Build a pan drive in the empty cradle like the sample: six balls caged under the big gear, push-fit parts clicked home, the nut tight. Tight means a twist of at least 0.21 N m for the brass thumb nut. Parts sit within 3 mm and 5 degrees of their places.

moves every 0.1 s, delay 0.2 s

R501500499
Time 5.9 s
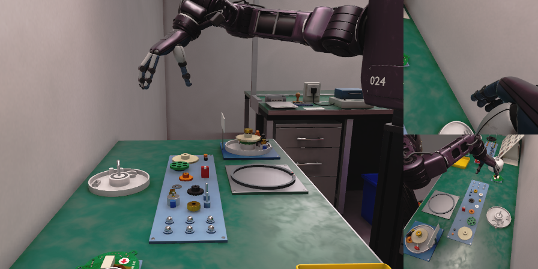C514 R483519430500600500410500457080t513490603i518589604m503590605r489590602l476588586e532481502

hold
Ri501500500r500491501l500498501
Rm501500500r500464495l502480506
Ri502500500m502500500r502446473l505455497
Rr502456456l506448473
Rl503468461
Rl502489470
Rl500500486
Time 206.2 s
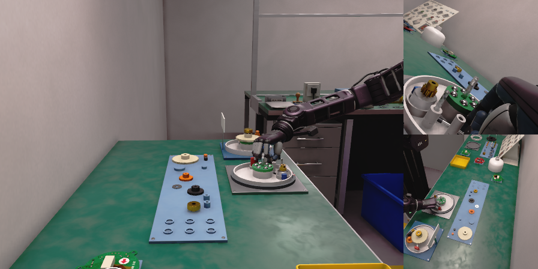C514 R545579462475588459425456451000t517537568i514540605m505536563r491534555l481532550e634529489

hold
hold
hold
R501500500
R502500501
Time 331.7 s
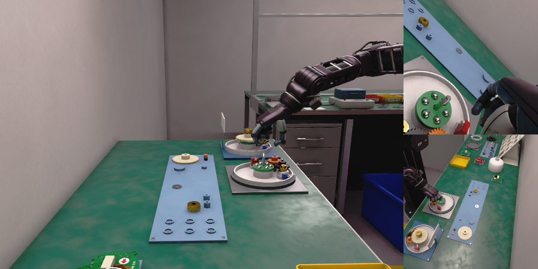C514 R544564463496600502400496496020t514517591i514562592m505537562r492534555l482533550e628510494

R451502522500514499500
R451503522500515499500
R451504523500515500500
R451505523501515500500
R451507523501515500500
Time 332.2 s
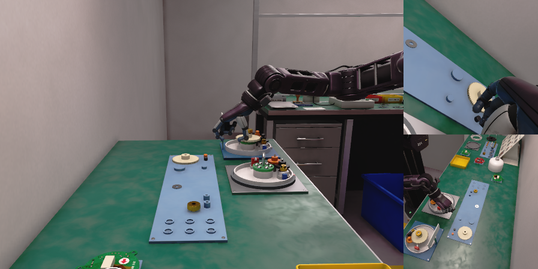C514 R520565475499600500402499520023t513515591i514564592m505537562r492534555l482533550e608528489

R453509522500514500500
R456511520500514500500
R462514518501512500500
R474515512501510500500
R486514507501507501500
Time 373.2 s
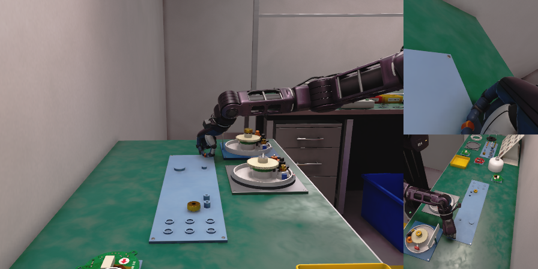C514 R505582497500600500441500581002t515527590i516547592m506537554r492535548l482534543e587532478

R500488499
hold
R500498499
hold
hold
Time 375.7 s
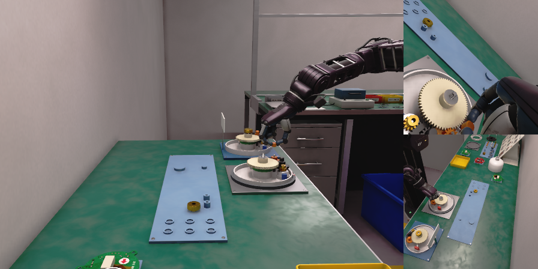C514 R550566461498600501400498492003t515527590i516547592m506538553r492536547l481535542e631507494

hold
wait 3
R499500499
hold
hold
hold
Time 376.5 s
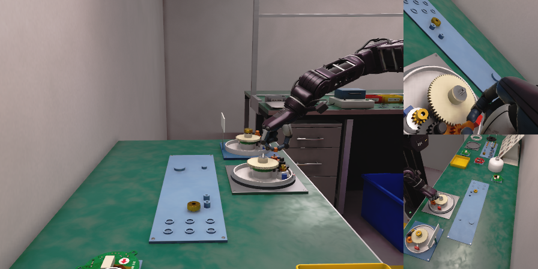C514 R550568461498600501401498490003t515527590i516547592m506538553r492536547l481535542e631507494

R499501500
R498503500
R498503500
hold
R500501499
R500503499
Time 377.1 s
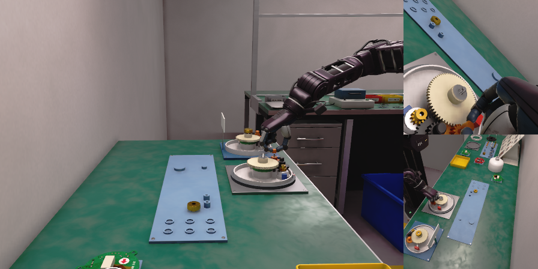C514 R549569461498600501401498490003t515527590i516547592m506538553r492536547l481535542e631507494

R500504499
R500504499
R500505499
R500505499
R500504499
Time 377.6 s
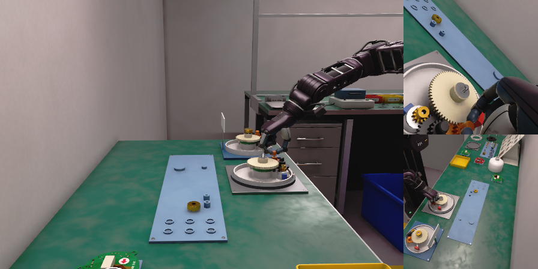C514 R549570461498600501401498490003t515527590i516547592m506538553r492536547l481535542e631508494

hold
R500500499
hold
hold
hold
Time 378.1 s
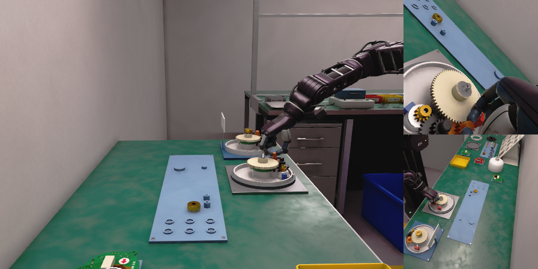C514 R550571461498600501401498490003t515527590i516547592m506538553r492536547l481535542e630508494

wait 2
Rt500503499i500497499
Rt500501500i500499500
Rt500498500i500502500
Rt500496500i500504500
Rt499494501i499508499m500499502r500500501l500500501
Rt499495500m500499505r500500503l500499503
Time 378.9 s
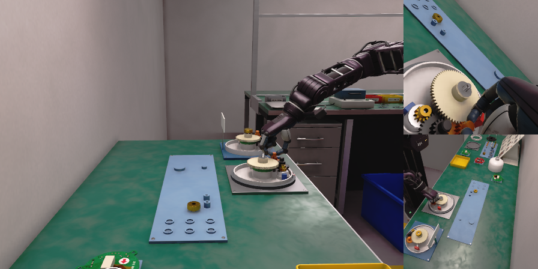C514 R550571461498600501401498490004t515526590i515548592m506538553r492536547l481535542e630508494

Rt500499500m500498506r500499503l501498505
Rt501502500i500501500m500499506r500498505l500499503
Rt500502500m500500505r500499503l501498503
Rr500500503l501499502
Rr500500502l501499502
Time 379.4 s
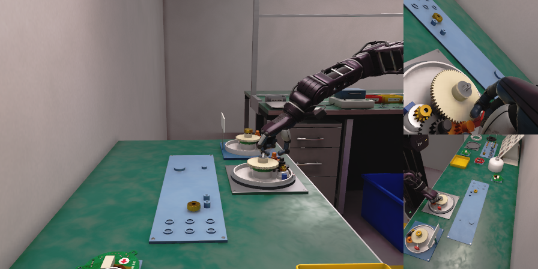C514 R550571461498600501401498490011t514522591i514556591m506536559r492535551l482534547e630508494

hold
Rr500500502l500500501
R500499499
R500493499r500500501
R500487499l500500501
R500483499
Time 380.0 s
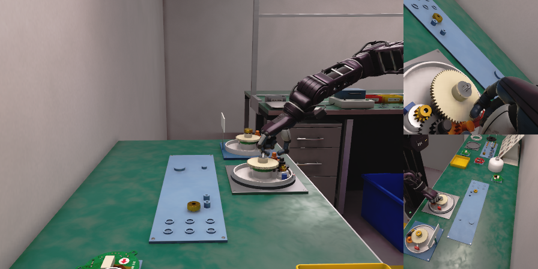C514 R550571461498600501401498490010t514523590i515555591m506537562r492534555l482532549e630508494

R499483500
R500490500
R500496499
hold
hold
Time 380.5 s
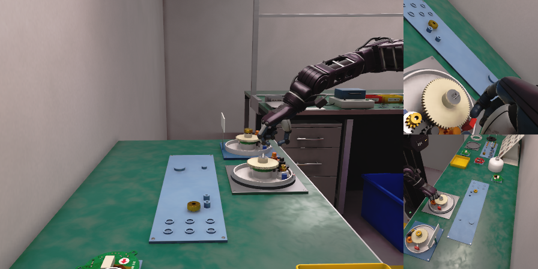C514 R550565461498600501401498490010t514523590i515555592m506537562r492534555l482532550e632506494

hold
Rt508504502i499507504m499500504r500500501
Rt528518500i499524508m498506524r499500513l500501503
Rt539533492i501546502m497540543r497516537l498505522
Rt533545479i505553488m498578529r494557542l490532537
Rt510547471i509540482m498580502r494584515l480559524
Rt494535476m502552484r496568493l485564499
Rt492518487m502519488l495538488
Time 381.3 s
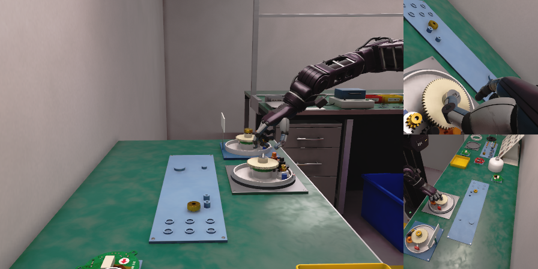C514 R550565461498600501401498490022t554552586i515600596m502573606r489549593l480538574e632506494

Rt494505498i499498503m501500500r500507494l501515489
Rt497490507i493472521m500471513r501485509l502500500
Rt491477511i492444526m500430504r503445512l505475512
Rt482466508i495430516m501422475r506422485l512442502
Rt473462499i499450504m502447460r505438462l514439476
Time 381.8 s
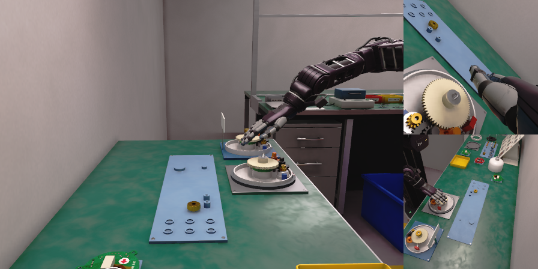C514 R550565461498600501401498490018t549583566i519613589m503615597r485613589l466599575e632506494

Rt480474495i501472497m501480469r504471458l508461465
Rt487486496m501496489l504488475
Rt495495498m500499495l503499490
R499499499t498498499i500498499l501500496
R500498499498497501500t499499499i500497499m500500497r500500499
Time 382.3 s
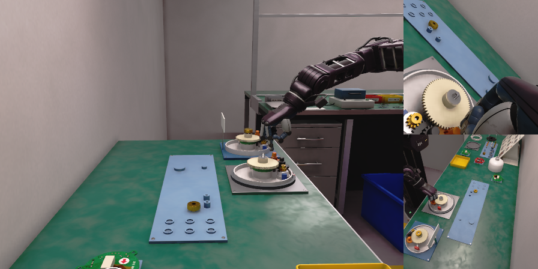C514 R550565461498600501401498490000t520540569i515543606m505537566r492534557l480532553e632506494

R501496499496494502500t498498498i500499500
R502496500495491504500i500499500
R503497500493490505500
R503499500492489505500
R503500500492489504500
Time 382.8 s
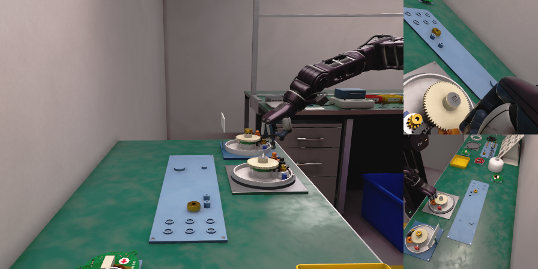C514 R550563461495600496402495483000t518537567i515541605m505537563r492534556l481532550e634504494

R502501501493489504500
R502502500494491503500
R501502500496494502500
R500501499
hold
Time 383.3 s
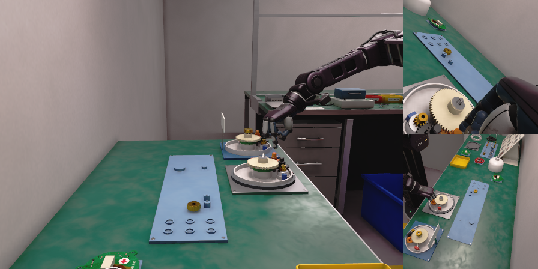C514 R551564461490598481407484466000t517537567i515540605m505537563r492534556l481532550e637501493

hold
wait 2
R500500498
hold
R500500498
hold
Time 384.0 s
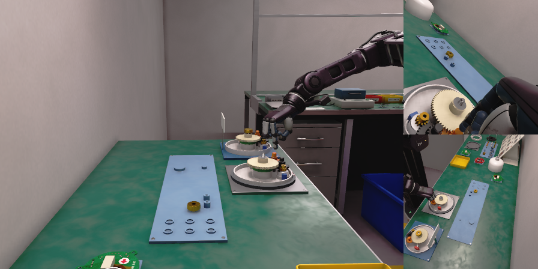C514 R551564461490597480408483465000t517537567i515540605m505537563r492534556l481532550e636501493

hold
R500501499
R500503500
R500504500
R500504499
R500505498
R500507498
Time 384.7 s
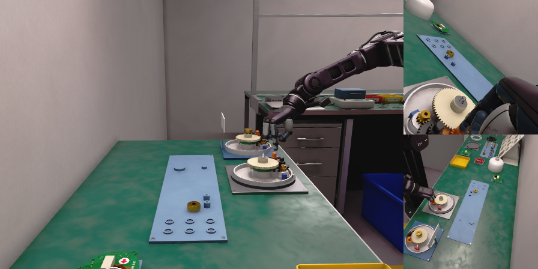C514 R551565462490597480408483465000t517537567i515540605m505537563r492534556l481532550e636501493

R499509499
R500511499500500500500
R500512499
Ri499503501
R501510500
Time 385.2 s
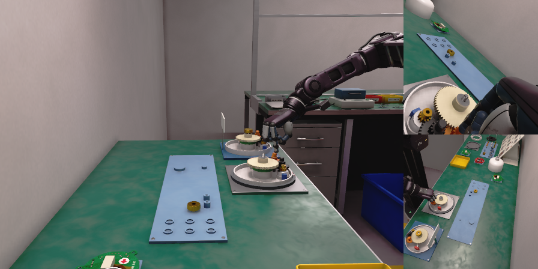C514 R551567461488597480408481465000t517537567i515537604m505537563r492534556l481532550e636502493

hold
Ri499504502
R500508500i499505502
R500503500
R500497499
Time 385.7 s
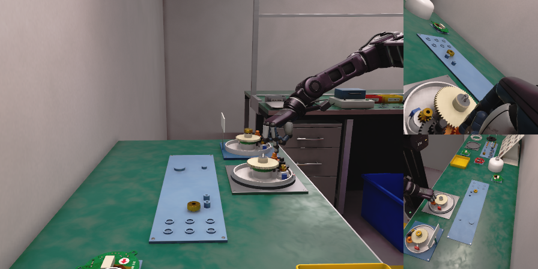C514 R551567461488597480408481465000t517537568i515537604m505537563r492534556l481532550e636502493

R500492499i499505502
R499490498
Ri500499500
R500497498i500498499
hold
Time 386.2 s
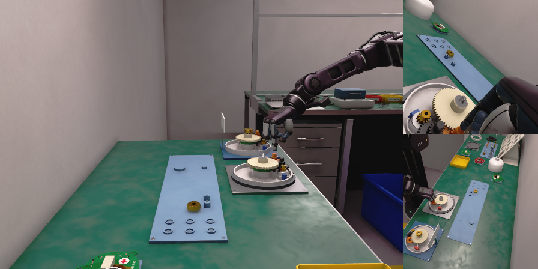C514 R551564461489597480408483465000t517537568i514542605m505537563r492534556l481532550e637501493

hold
R499502499
R498504499
R498505499
R499505499
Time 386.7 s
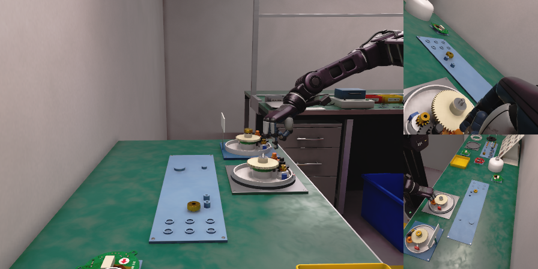C514 R551564461489597480408483465000t517537568i514540604m505537563r492534556l481532550e637501493

R500505499501501500500
R500507499
R500508499
R500511499i499503501
hold
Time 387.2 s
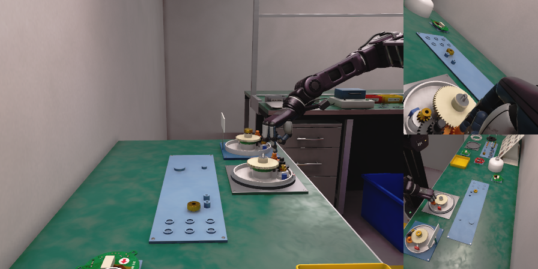C514 R551566461489598481408483466000t517537568i515540604m505537563r492534556l481532550e636502493

R501511499i499504502
hold
Ri499503501
hold
R501508499
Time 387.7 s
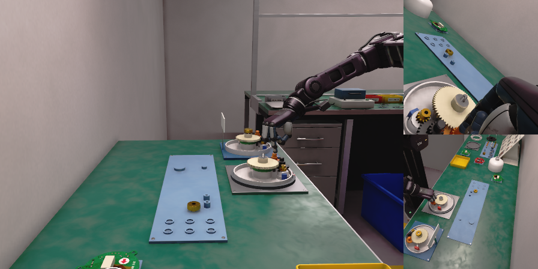C514 R551567461487597481408481466000t517537568i515538604m505537563r492534556l481532550e635502494

R501502499
R502497498500497499500i499504501
R503492495500493499500i499504501
R505491491500489500500i500501500
R507494488500486500500
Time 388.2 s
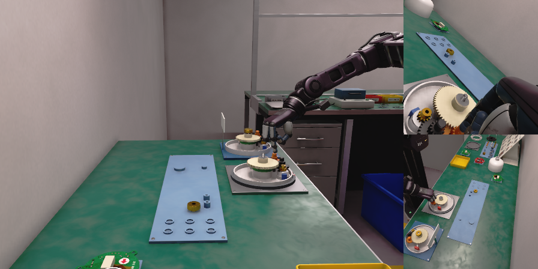C514 R551566461489598481408483465000t517537568i514541604m505537563r492534556l481532550e636502493

R507500488500486500500i500500501
R505504490500487500500
R503505493500491500500i500499500
Ri500497499
hold
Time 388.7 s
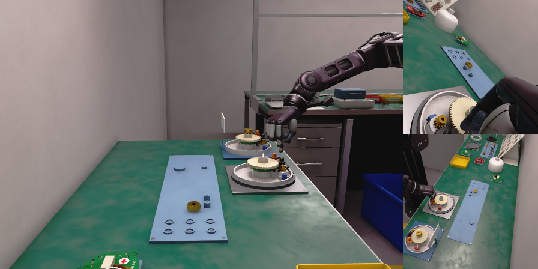C514 R554565457493598479418483446000t517537568i514543605m505537563r492534556l481532550e635503494

R500500499
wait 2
R500501500500500499500
R501503500499499499500
R501504500
R500505499
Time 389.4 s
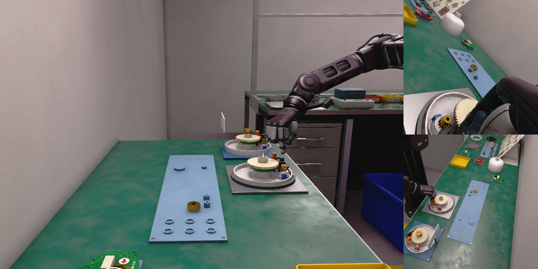C514 R555566456494598479420483443000t517537568i514540604m505537563r492534556l481532550e635503494

R500505499
R500507499
R500509499
R500512499
hold
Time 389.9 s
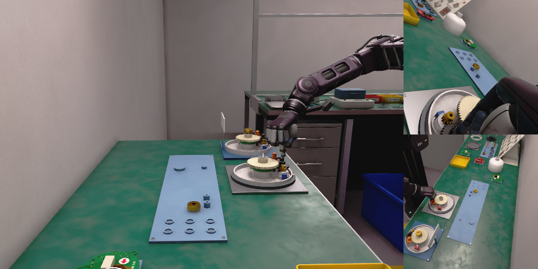C514 R555568456495597478420482442000t517537568i515540604m505537563r492534556l481532550e634504494

R501511500
Ri499504502
Ri499505502
hold
R500508499
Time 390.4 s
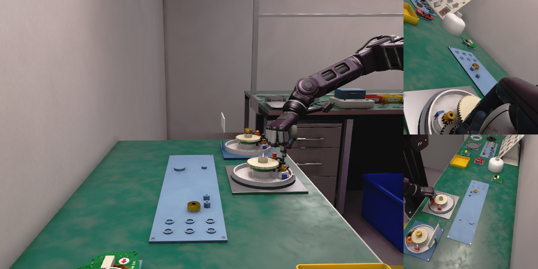C514 R555568456494597477420482442000t517537568i515536603m505537563r492534556l481532550e634505494

R500503499
R500498499
R499493498i499505502
R499490498i499505502
R500492498i500501500
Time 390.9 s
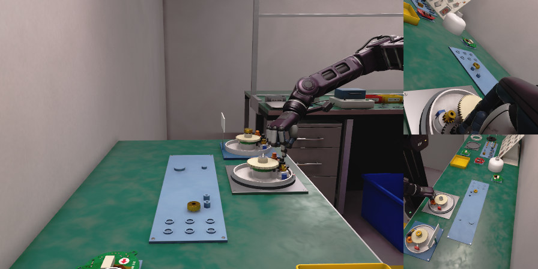C514 R555568457495597478420482442000t517537568i515539604m505537563r492534556l481532550e634504494

Ri500498500
hold
hold
hold
R499502498501500500500
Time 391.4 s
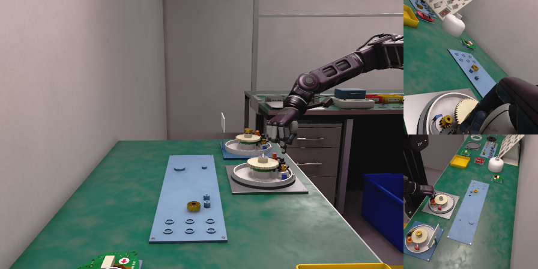C514 R555565456495597478420483442000t517537568i514540604m505537563r492534556l481532550e635503494

R498504498
R498505498
R499504499i500499500
R500505499
R500507499i500500501
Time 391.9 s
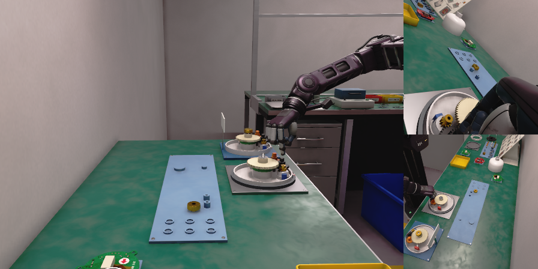C514 R555567456495597478420483442000t517537568i514540604m505537563r492534556l481532550e634504494

R500509499
R500510499
R500511500
hold
hold
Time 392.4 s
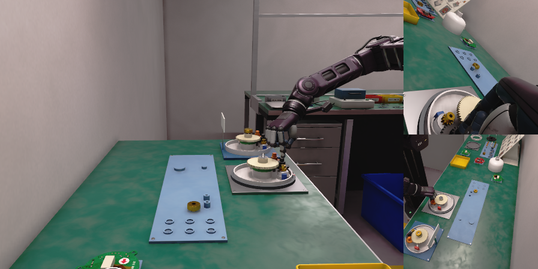C514 R554568456494597478420482442000t517537568i515538604m505537563r492534556l481532550e633505494

hold
R501501499
R501492499i499503501
R499491499i499503501
R499493499i500502500
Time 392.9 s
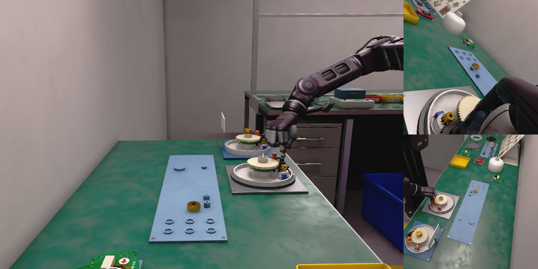C514 R555568456494597478420483442000t517537568i515539604m505537563r492534556l481532550e634505494

Ri500499500
Ri500499500
Ri500498500
Ri500499500
Ri500501500
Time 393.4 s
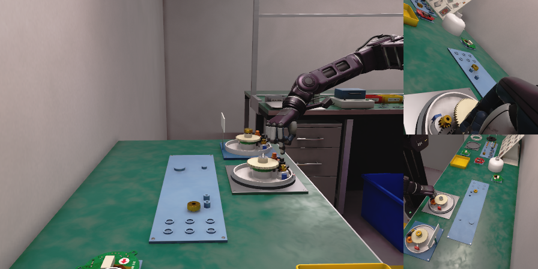C514 R555566456495598478420483442000t517537568i514541605m505537563r492534556l481532550e634504494

Rt500501506i499508502m500500503
Rt499493525i500524504m499504519
Rt497473536i501536503m499521536
Rt496457529i503542499m500541537l501500500
Rt497460513i505530497m501542524
Rt498475500i504518496m501535507
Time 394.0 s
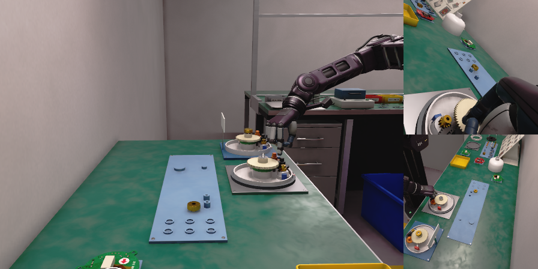C514 R555566456495598478420483442006t516531591i514558608m504540582r492534556l481532550e634504494

Ri503508498
hold
R500499498
R498494497m500501500
R495489495501499500500t500507501i500496501m500495500
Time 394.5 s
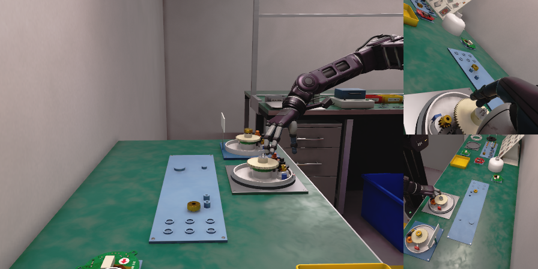C514 R555566456495598478420483442080t512490603i520589604m505589605r492534556l482532550e634504494

R485490486502497500500t500516501i500488501m500487500
R473494476503494500500t500515501i500489500
R464498468504491499500t500512500i500493499m500488500
R460500465504490499500t500511500i500493499m500488500e449535494
R458501464504490499500t500507500i500489500m500489500
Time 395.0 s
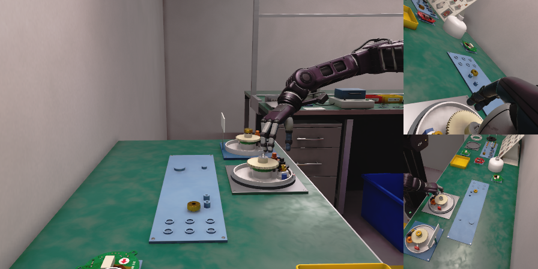C514 R549562451496598480423484438062t513503605i520577606m505579605r492534556l482532550e629509494

R458501464505490500500t500506500m500495500
R459502463505490500500i500495500m500496500
R459503463505490501500i500500499m500499500
R459504463505490501500t500506499i500498499m500496499r500500498l500501498
R460504464505490501500t500501500i500498500m500499500r500500499l500500499
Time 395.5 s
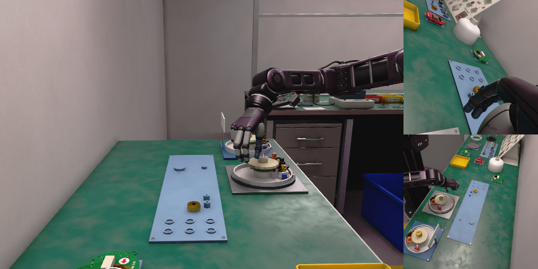C514 R529563434501599488435491425040t513514605i520565605m505566605r492534556l482532550e601524488

R460506464504490501500t500499500i500499500r500500501
R461508465504490501500i500500501r500500501l500500501
R463511466504491501500
R468513470504492502500
R477514478503493502500
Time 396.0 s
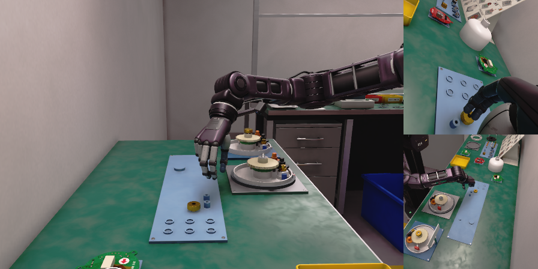C514 R508566417502600495449497414037t512515604i520564605m505564605r492534555l482533550e575529470

R487514487503495502500
R494510494
hold
R500500499500500500500
hold
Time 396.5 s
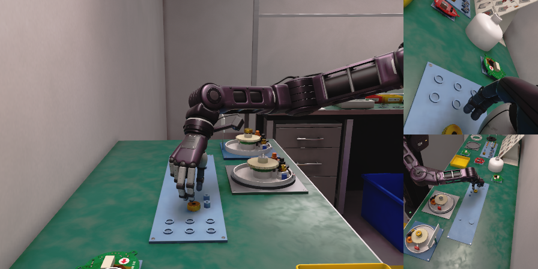C514 R497573408500600501459501409037t512514604i520564606m505564605r492534555l482533550e564531457

hold
R502505500
R503511501499500501500
R503514501
R502513500e502503501
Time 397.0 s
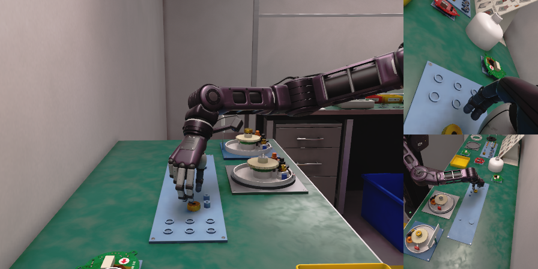C514 R497574408500600501459501409037t512514604i520564606m505564605r492534555l482533550e564531456

R501509499
R500506499
hold
hold
hold
